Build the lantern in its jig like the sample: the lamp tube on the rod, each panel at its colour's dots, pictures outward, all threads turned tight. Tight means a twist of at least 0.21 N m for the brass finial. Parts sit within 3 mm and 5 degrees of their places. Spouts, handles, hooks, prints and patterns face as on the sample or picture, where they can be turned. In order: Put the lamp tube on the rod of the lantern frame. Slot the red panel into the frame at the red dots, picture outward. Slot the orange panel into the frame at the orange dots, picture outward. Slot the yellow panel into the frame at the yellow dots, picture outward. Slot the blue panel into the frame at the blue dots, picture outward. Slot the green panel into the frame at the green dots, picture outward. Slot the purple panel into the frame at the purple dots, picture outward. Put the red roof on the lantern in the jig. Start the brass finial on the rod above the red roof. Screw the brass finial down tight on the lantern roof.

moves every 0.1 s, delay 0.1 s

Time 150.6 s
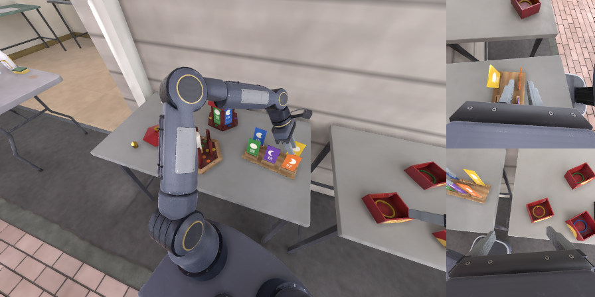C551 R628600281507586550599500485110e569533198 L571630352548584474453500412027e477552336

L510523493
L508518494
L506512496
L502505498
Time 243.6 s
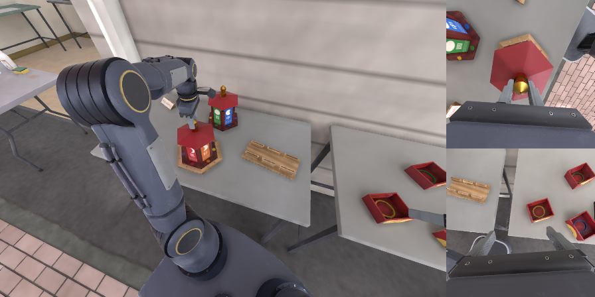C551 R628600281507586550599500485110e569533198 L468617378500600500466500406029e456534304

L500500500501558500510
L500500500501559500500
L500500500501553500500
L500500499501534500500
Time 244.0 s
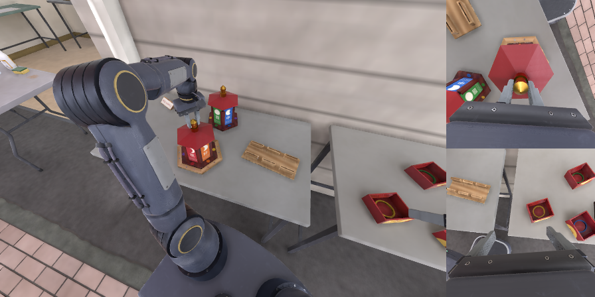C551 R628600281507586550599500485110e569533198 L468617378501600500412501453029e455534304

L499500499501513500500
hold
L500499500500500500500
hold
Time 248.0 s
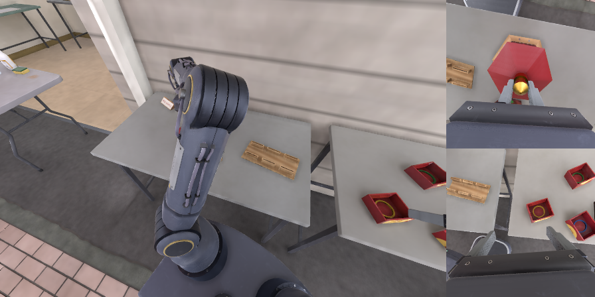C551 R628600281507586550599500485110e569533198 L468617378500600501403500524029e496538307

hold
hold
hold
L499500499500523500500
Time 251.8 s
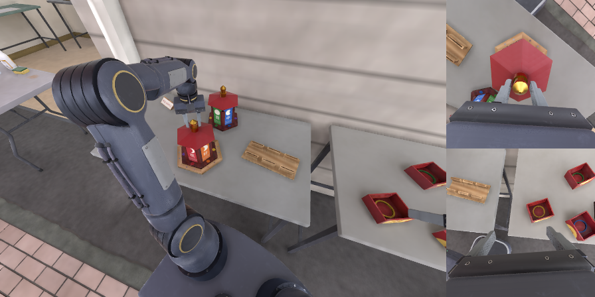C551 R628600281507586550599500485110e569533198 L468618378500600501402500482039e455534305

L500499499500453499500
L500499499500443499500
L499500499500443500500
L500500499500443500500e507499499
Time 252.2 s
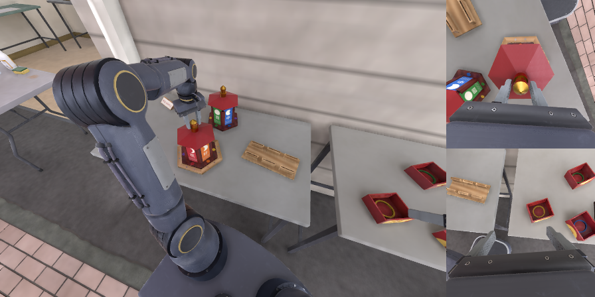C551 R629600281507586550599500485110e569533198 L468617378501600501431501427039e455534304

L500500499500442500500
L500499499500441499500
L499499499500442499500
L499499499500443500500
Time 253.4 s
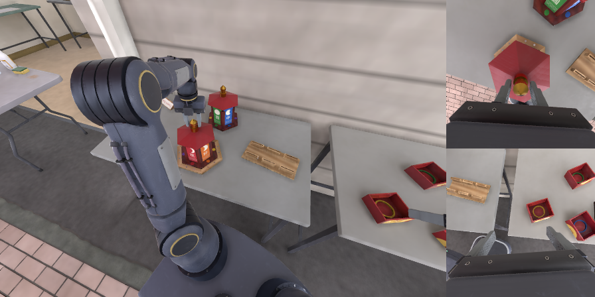C551 R628600281507586550599500485110e569533198 L468617378500600501598500518039e463533304

L499499499500442500500e515499500
L500499499500442500500
L500499499500441500500
L499500499500441499500
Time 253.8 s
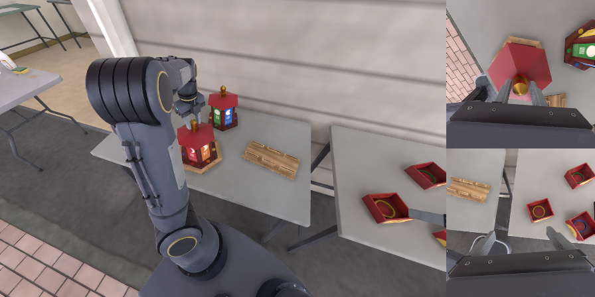C551 R628600281507586550599500485110e569533198 L468617378500600501562500579039e468532304

L499500499500442499500
L499500499500443500500e526502501
L500499499500443500500
L500499499500442500500
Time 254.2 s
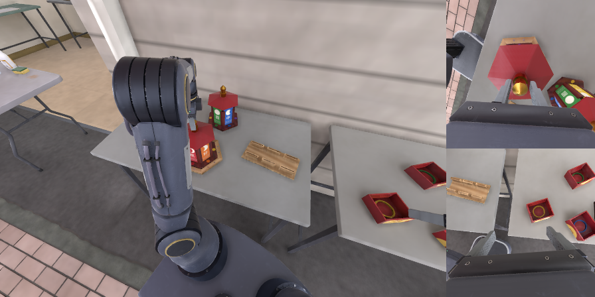C551 R629600281507586550599500485110e569533198 L468618378500600500483500598039e476533304

L500499499500442500500
L499500499500446500500
L499500499500451500461
L499500499500466500500
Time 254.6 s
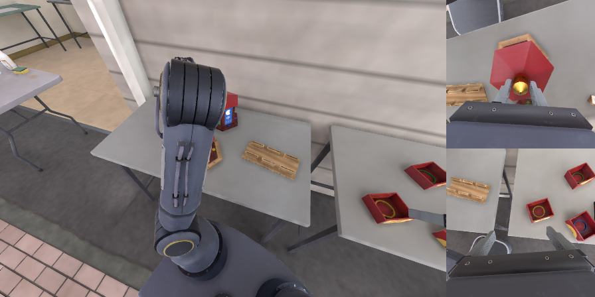C551 R628600281507586550599500485110e569533198 L468617378500600500416500554039e489535306

L499499499500484500500
L499499499
L500500499501499500500
hold
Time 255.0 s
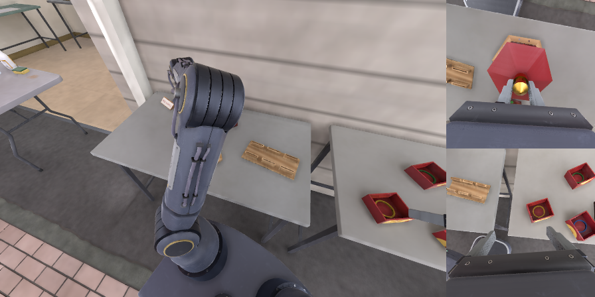C551 R628600281507586550599500485110e569533198 L468617378500600500403500524030e494537307

hold
hold
hold
L499500500500524500500
L499500500500547500500
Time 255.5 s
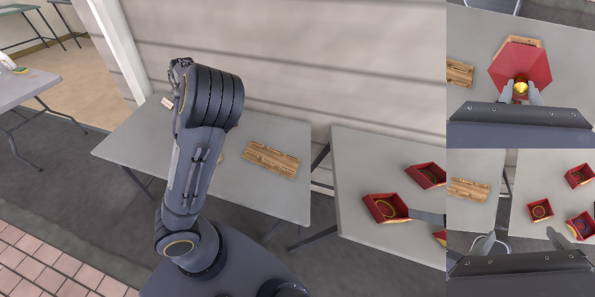C551 R628600281507586550599500485110e569533198 L468617378500600501404500527029e494537307

L499500500500557500500
L499500500500558500500
L499500500500558500500
L499500500500558500500
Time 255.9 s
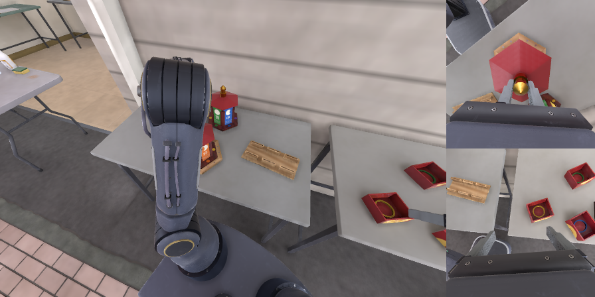C551 R628600281507586550599500485110e569533198 L468617378500600500454500589029e482534305

L499500500501557500500
L499500500501558500500
L499500500501558500500
L499500500501558500500
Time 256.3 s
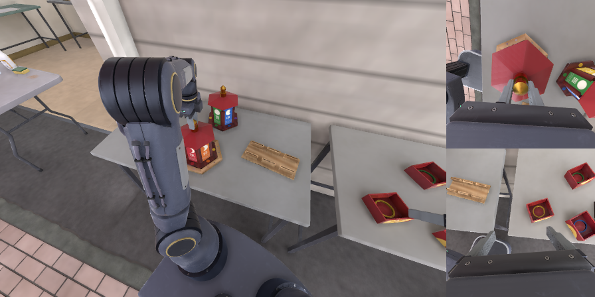C551 R628600281507586550599500485110e569533198 L468617378500600500534500594029e471532304

L499500500501557500500
L499500500501557500500
L499500500501559500500
L499500501501558500500
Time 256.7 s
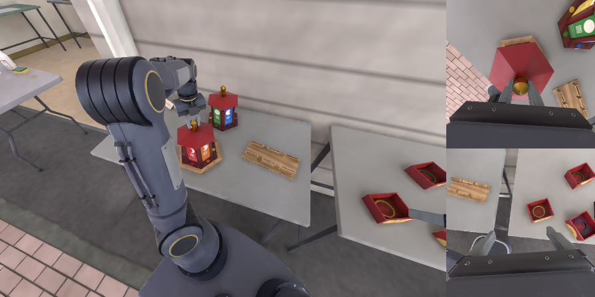C551 R628600281507586550599500485110e569533198 L468618378501600500593499537029e464533304

L499500501501557500500
L499500501501558500500
L499500501501559500500
L499500501501559500500e497500500
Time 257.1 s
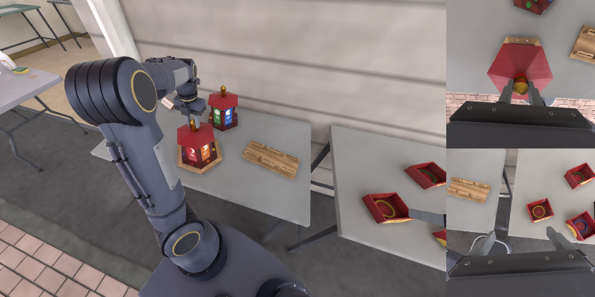C551 R628600281507586550599500485110e569533198 L468618378501600500585500447029e459533304

L499500501501558500500
L499500500501558500500
L499500500501559501500
L499500500501558501500
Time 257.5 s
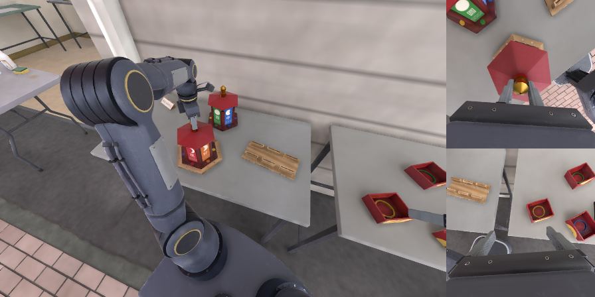C551 R628600281507586550599500485110e569533198 L468618378501600500518500402029e457533304

L499500500501558500500
L499500500501558500500
L499500500501558500500
L499500500501558500500
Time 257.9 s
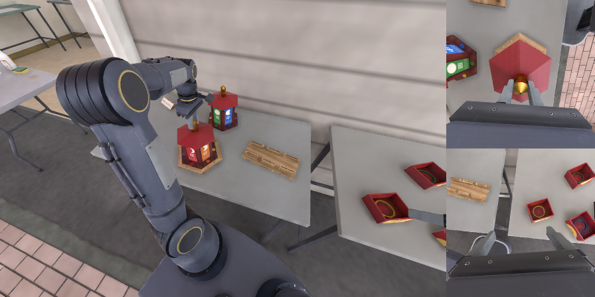C551 R628600281507586550599500485110e569533198 L468618378501600500438500421029e456534305

L499500500501557500500
L499500500501554500500
L499500500501535500500
hold
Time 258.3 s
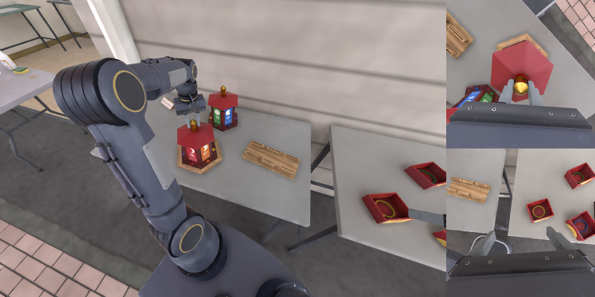C551 R628600281507586550599500485110e569533198 L468618378500600500402500480029e454534305

L499500500501502500500
hold
L499500500501500500510
hold
hold
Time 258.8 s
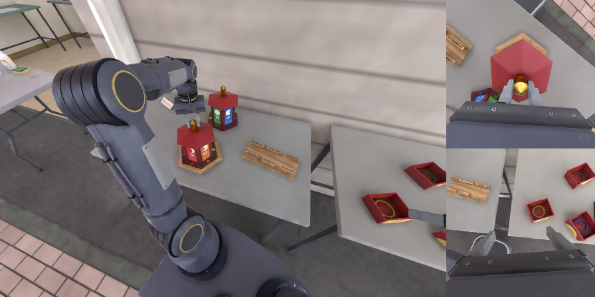C551 R628600281507586550599500485110e569533198 L468618378500600500402500482029e454534305

hold
L500499499501495500500
L500499499500476500500
L500499499500455499500
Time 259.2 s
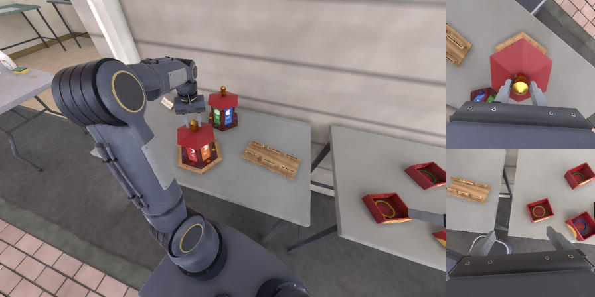C551 R628600281507586550599500485110e569533198 L468618378500600501402500480039e454534304

L500500499500445499500
L500499499500443500500e507499499
L499499499500442500500
L500499499500443500500
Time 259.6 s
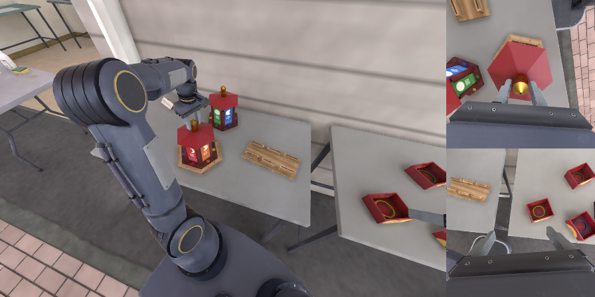C551 R629600281507586550599500485110e569533198 L468618378500600500448500415039e457534304

L499500499500442499500
L500500500500442499500
L500499499500441500500
L500499499500442500500
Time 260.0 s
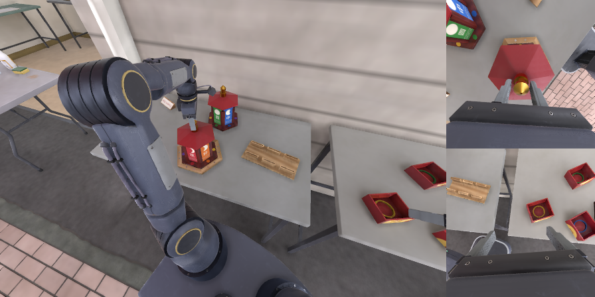C551 R628600281507586550599500485110e569533198 L468618378501600501518500402039e457533304

L499499499500442500500
L500500499500441499500e509498500
L500499499500442499500
L500499499500443500500
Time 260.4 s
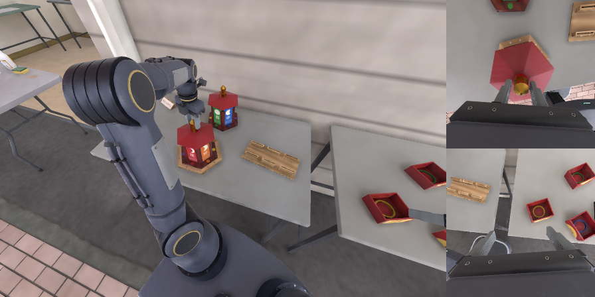C551 R629600281507586550599500485110e569533198 L468618378501600501586500448039e460533304

L499499499500442500500
L499500499500442500500
L499500499500441499500
L500499499500442499500e513499500
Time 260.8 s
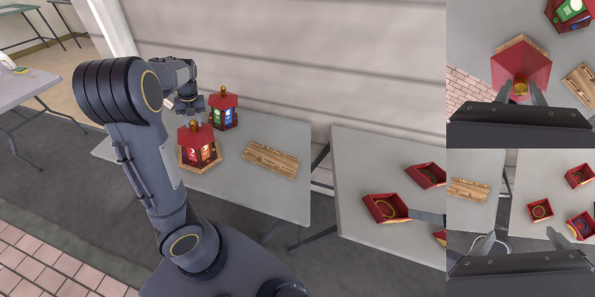C551 R628600281507586550599500485110e569533198 L468618378500600500592500539039e464533304

L500499499500443499500
L500499499500442500500
L499500499500442500500
L499500499500442500500
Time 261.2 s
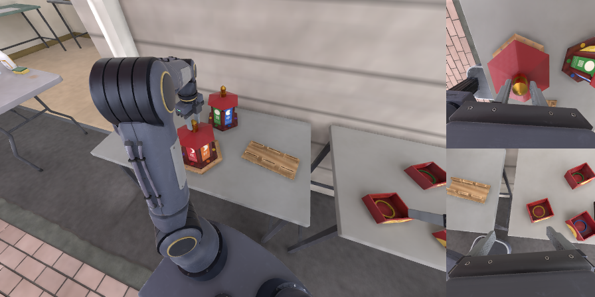C551 R628600281507586550599500485110e569533198 L468618378501600500543499590039e469532304

L499500499500442500500e526502501
L500499499500443500500
L500499499500444500500
L500499499500443499500
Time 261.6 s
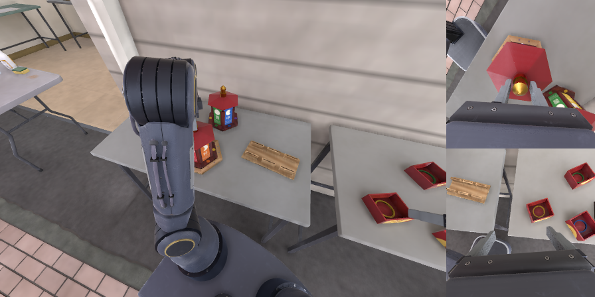C551 R628600281507586550599500485110e569533198 L468618378500600500452500588039e482534305

L499500499501444499500
L499500499500450500461
L500499499500467500500
L500499499500485500500
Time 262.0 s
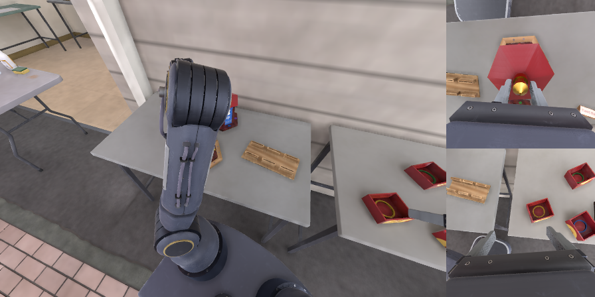C551 R628600281507586550599500485110e569533198 L468618378501600501407500538039e491536307

L499500499500495500500
hold
hold
hold
